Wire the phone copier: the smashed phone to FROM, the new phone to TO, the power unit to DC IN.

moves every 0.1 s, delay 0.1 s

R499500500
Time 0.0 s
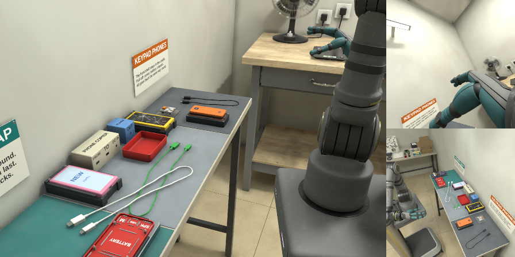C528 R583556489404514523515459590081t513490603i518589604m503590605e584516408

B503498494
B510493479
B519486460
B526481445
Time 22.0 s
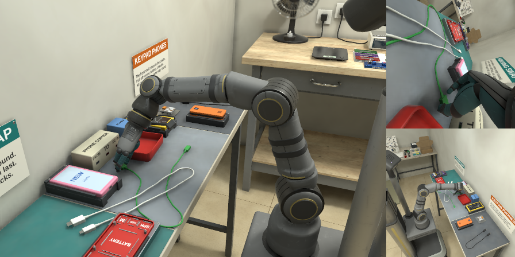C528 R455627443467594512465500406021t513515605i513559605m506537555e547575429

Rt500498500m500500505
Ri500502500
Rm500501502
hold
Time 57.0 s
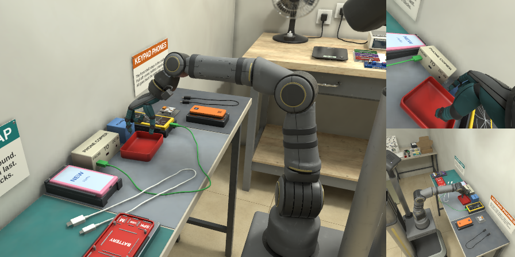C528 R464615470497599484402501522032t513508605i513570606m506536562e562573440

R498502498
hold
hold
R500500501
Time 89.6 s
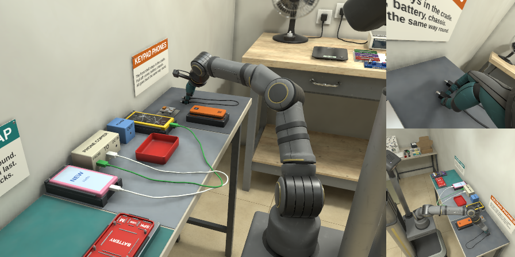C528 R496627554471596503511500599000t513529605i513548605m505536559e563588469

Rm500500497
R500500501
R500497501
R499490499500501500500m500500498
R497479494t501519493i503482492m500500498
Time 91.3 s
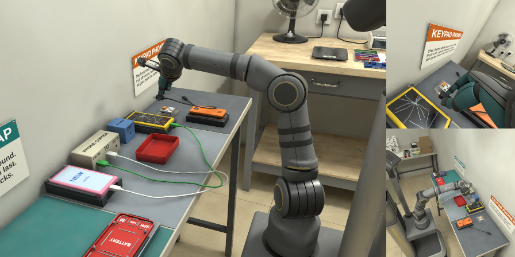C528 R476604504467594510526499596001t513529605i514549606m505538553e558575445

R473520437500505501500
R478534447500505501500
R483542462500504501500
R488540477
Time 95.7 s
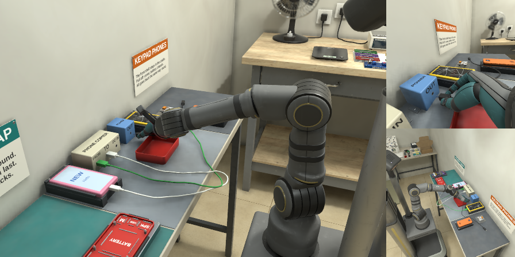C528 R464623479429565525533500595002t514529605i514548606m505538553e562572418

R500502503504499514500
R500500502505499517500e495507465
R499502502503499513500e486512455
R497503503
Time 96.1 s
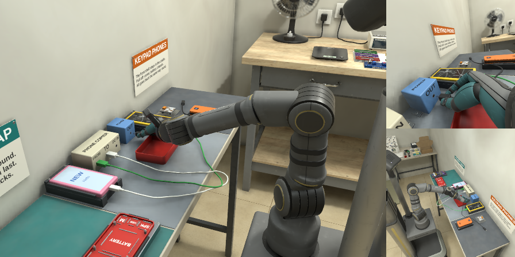C528 R464622480421555527532500595002t514529605i514548606m505538553e562572413

R495504504e485509479
R495503503
R495502502t500513496i502488496
R495502501t500516495i502486495e494503494
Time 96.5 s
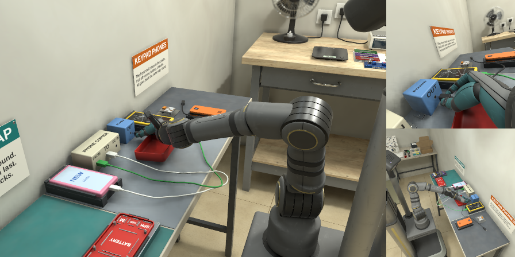C528 R463623480418550527532500595001t514529605i514548606m505537552e557575404

R496502499t501518494i503484494
R496502498t501520493i503482492
Rt502521492i503479491e496504492
R496502500t503522491i500479490
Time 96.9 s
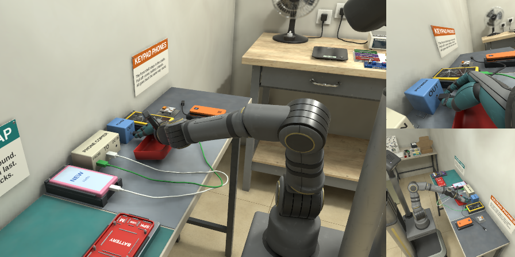C528 R462623480418551527532500595001t512530605i517548606m505538553e556576402

R496502502
hold
hold
hold
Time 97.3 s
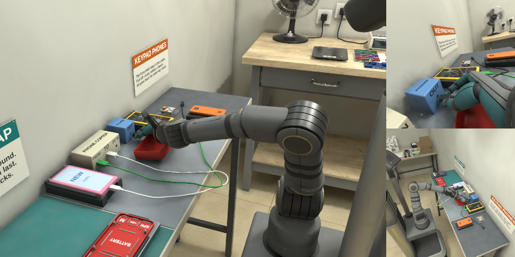C528 R462623480418551527532500595000t510530605i515547606m505538553e555577402

hold
hold
hold
hold
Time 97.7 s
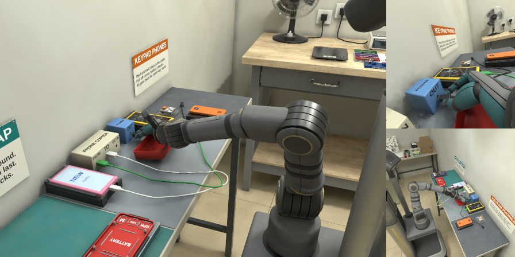C528 R462623480418551527532500595000t510530605i515547606m505538553e555577402

R499501501e496504492
R500501501e497505490
R502501500e498505488
R505501499
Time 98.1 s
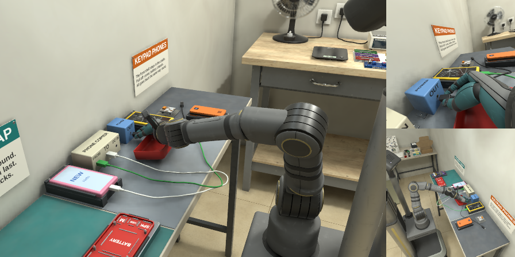C528 R462623480418551527532500595000t510530605i515547606m505538553e554577400

R507501498
R507501498
R505502499
R503502499
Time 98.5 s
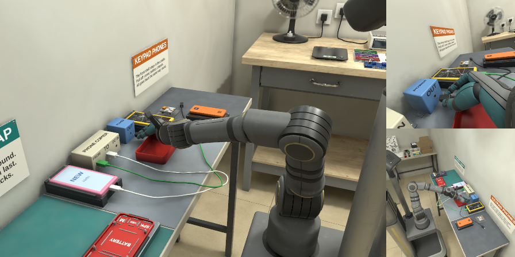C528 R464623480418551527532500595000t510530605i515547606m505538553e555578398

R502502500500500501500
hold
hold
hold
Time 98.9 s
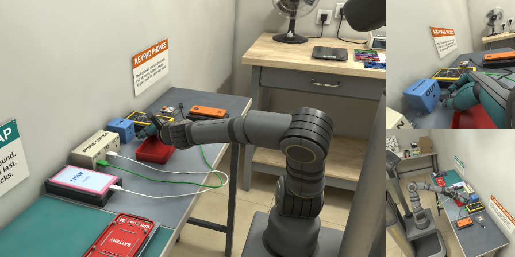C528 R464623479418550527531500595000t510530605i515547606m505538553e556578397

R499502500500510502500e488510486
R499502500501519504500e477519478
R497503500501522504500e472523474
R497504499500518504500
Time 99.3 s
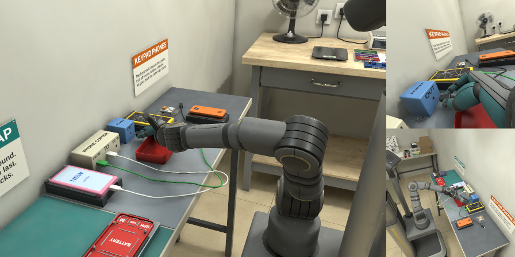C528 R464623480421548538543500590000t510530605i515547606m505538553e553581394

R496504500e482515488
R494503500499505502500e488511492
R494503501e490509494
R493503501e492507496
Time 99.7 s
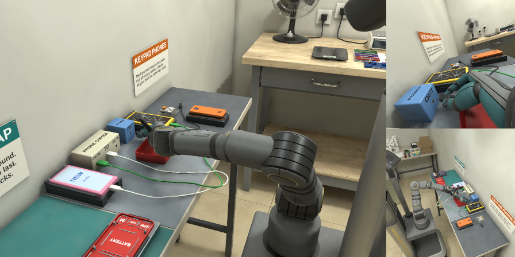C528 R464623480425546547554500584000t510530605i515547606m505538553e546586389

R494503500e494506496
R494503499e495506495
R495503498e496506494
R496503497e497507494
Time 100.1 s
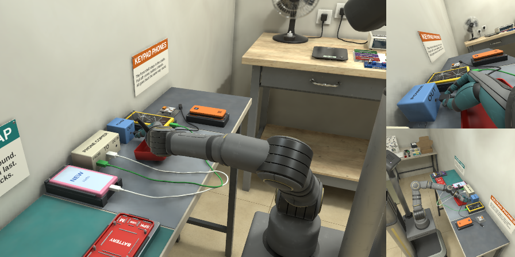C528 R462623480425546548554500584000t510530605i515547606m505538553e544588388

R496504499e496506495
R496504502e495506497
hold
hold
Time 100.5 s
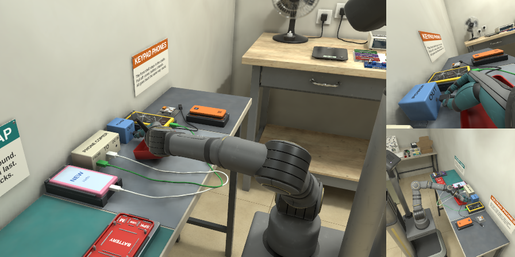C528 R462623480425546548554500584000t509530605i515547606m505538553e543589387

hold
R495504501500503501500
R493504501500506501500
R491504500500508501500
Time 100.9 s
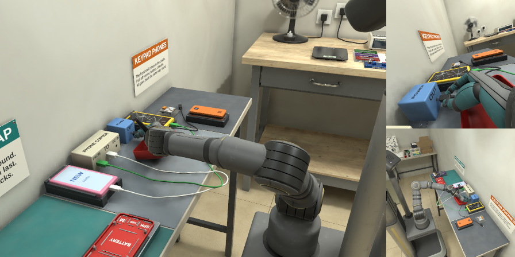C528 R462623480427547549556500583000t509530604i515547606m505538553e543590387

R491505500500508502500
R491505500
R492505500501503502500
hold
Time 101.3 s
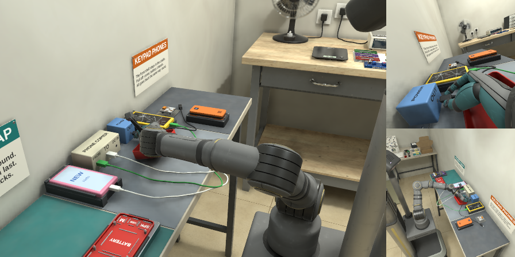C528 R461623481431547554562501578000t507530604i515547606m505538554e539591387

hold
hold
R491505499501504502500t509526488i503476487
R489505499501507502500t509527488i503475486
R487505499502509502500
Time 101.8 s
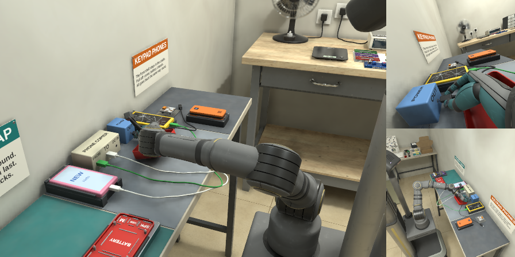C528 R461623481431548555563501578000t506531604i515547605m505538554e539591387

R487505499502508501500t510527488
R488505499
hold
R492504500
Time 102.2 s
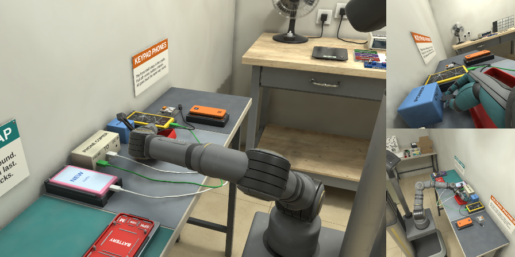C528 R459623481437547562570500571000t503533603i515547605m505538554e534594388

hold
hold
R495504500500498501500
R497503500500496501500
R497503500500495501500
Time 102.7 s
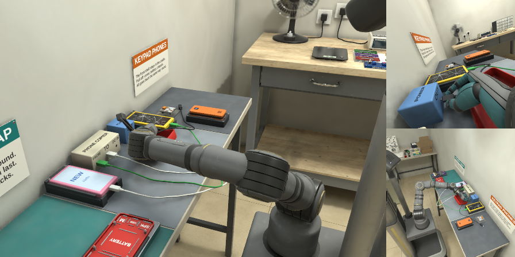C528 R459623481437546562570500571000t503533603i515547605m505538553e534595387

R497503500500495501500
R494503501
R491503502499499500500
R490503502
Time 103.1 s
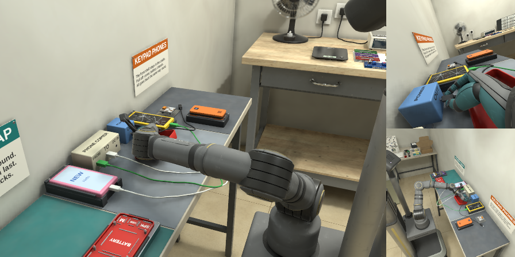C528 R459623481434546559567500574000t504533603i515547605m505538553e536594387

R490503502500501500500
R490503501
R490503501500501501500
R490502501
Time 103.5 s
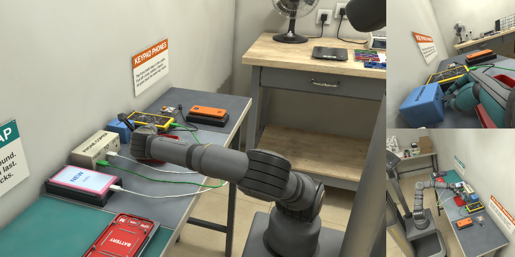C528 R459623481435546561568500573000t502534602i515547605m505538553e534595387

R490502501
hold
hold
R492503501500499500500
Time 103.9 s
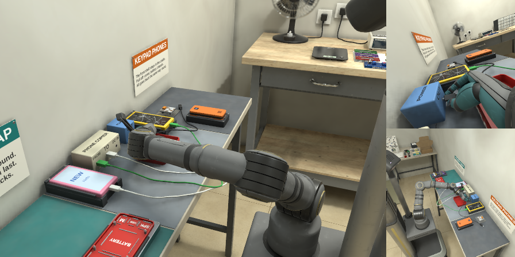C528 R458623481436546561569501572000t501536602i515548606m505538553e534595388

hold
hold
R494502501
R497502501
R499502501
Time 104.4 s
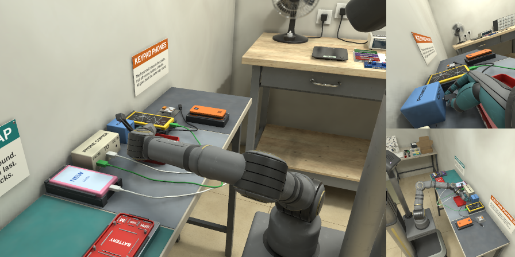C528 R458623481436545562570501572000t501536601i515548606m505538553e533595387

R501502501
hold
hold
hold
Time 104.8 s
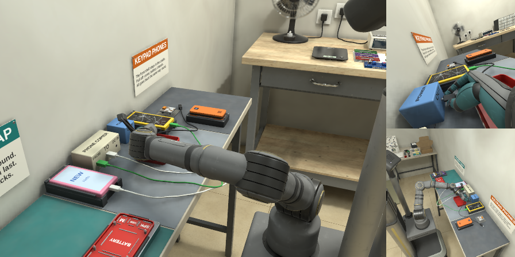C528 R459623481435545561569501572000t502535602i515547605m505538553e534595387

Rt513523490i504474486
Rt512515494i502482491m500500502
Rt511500500i500497498m500500505
Rt509490502i498509500m500499508
Rt510489502i498511500m500499507
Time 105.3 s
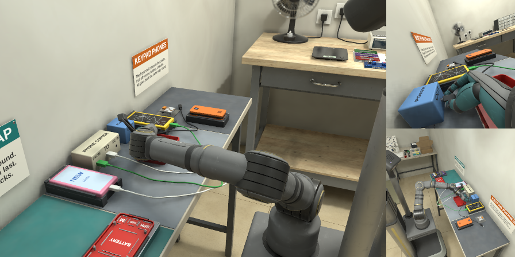C528 R459623481435545561569501572000t504532603i515547605m505537556e534595387

R499500500t510490501i498510500m500500506
Rt508492501m500500504
Rt507492501i499501500m500501504
R499499500499500499500t507492501
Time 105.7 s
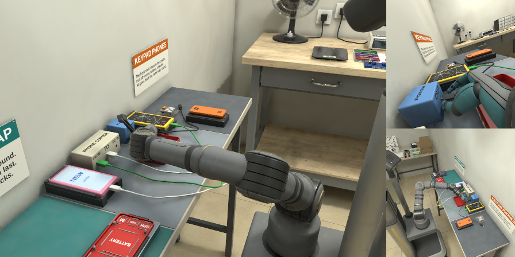C528 R459624481435546561569500572010t511525603i513558605m505536563e534595387

R500499500496498497500i500498500
R501499501493496493500t507492502m499501501
R502498501490493489500t506492502
R502498501488491486500t505492502
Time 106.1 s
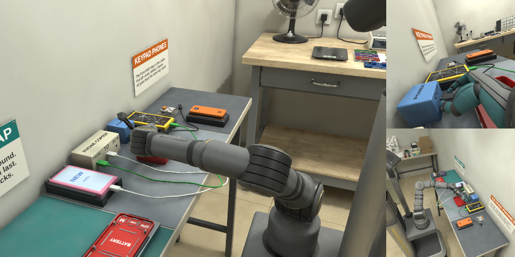C528 R459624481436552557567501574011t514522604i513557605m505537564e536593389

R502498500487491484500m500500499
R503499500487491483500t502495501
R503499501487491482500t500497501m500500498
R504499501488490482500t497502500
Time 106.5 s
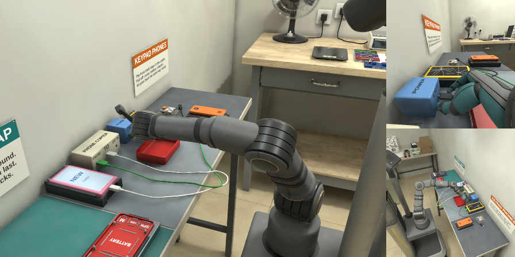C528 R460624480443571542559500581018t518516605i513556605m505537564e540584397

R504498501488490482500t495505499m500500499
R504499500489490482500t496506499
R503499500489490481500
R503500500490491481500
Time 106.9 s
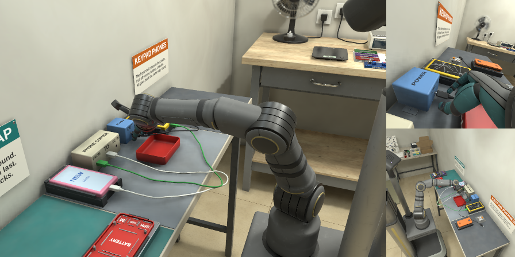C528 R462624480454585527551500586014t514520605i513556605m505537563e541580406

R504500500492492484500
R504501500494494488500
hold
hold
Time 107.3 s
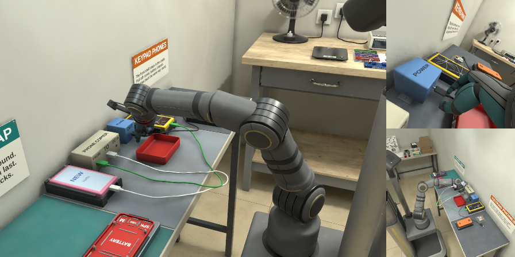C528 R464625479471595513541500591012t513522605i513556605m505537563e539580411

R501500500
hold
hold
Rt500503500i500499501
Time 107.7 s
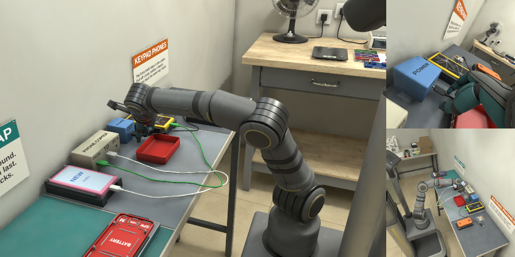C528 R464625479472595512541500591012t513522605i513556605m505537563e539579412

R500499501t500505500i500497501
Ri500495500
Rt499505500i500493500
Rt499505500i500493500
Rt500505500i501494500
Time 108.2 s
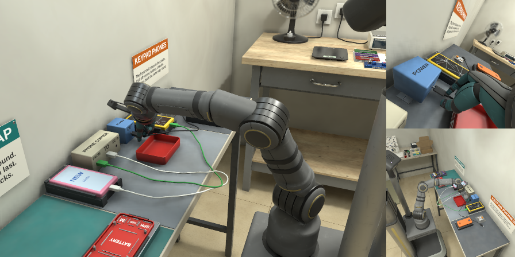C528 R464625479472595512541500591006t513526605i513553606m505537562e539579412

Rt500505500i501493499
Rt500505500i501494499
Rt500505500
R499500501t500504499i500496499
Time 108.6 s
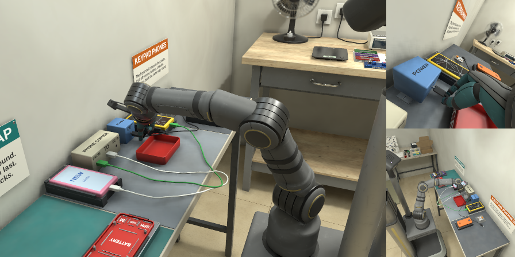C528 R464625479472595512541500591000t513532605i514545606m505537562e539579412

R498500501t501511496i502488496m500500498
R497500502t502517493i503482493m500500497
R497500502t502518492i503481491
R496500502t503520492i504480491m500500497
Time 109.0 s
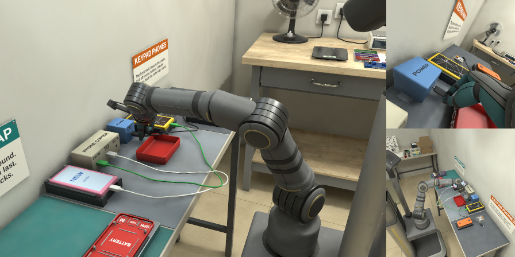C528 R464625479472595512541500591000t512534605i514543605m505537561e538580412

hold
Rt504518492m500500497
hold
hold
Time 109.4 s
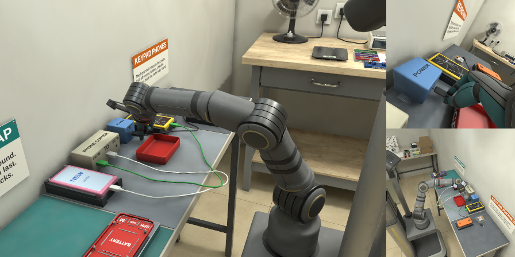C528 R464625480472595512541500591000t510536604i514542605m505537557e538580412

R496500500m501500498
R495501500
R494501500
R493501500m500500498
R492501501
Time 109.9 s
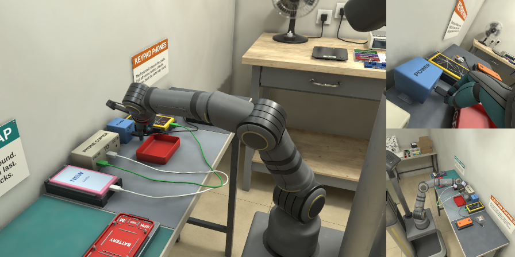C528 R464625479472595512541500591000t510536604i514542605m506537555e537580412

R492501501
R492501501
hold
hold
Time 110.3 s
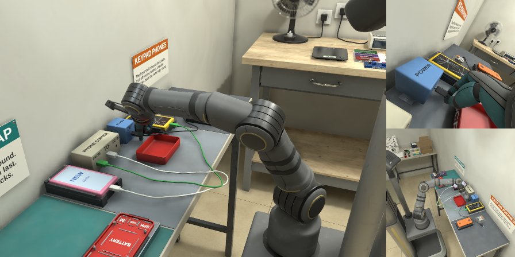C528 R463625480472595513542500591000t509537603i514542605m506537553e536581412

R492500500
hold
R491500500
R490500500
R490500500
hold
